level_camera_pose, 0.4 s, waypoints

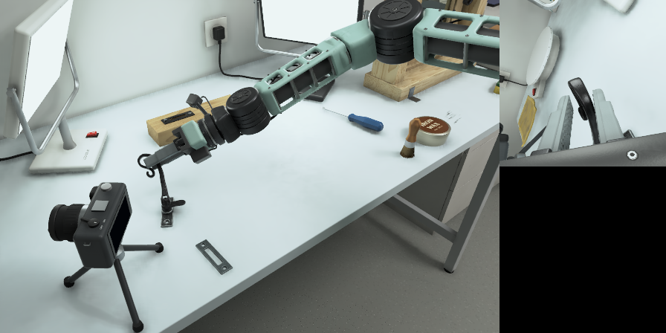R -203 509 691, -89 40 -23, 11 68 73, 24. Camera 598, 0 60 80, 100 1 0
R449627423411540477511568573024

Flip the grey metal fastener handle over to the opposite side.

R448633427412540475524584549024
